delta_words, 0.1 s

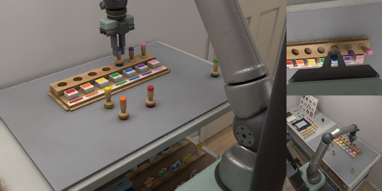R -91 416 1003, 0 100 0, 77 0 64, 17. Camera 1371, -1 51 86, 100 1 0

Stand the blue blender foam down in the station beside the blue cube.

R down 5 tipaway 0 close 9
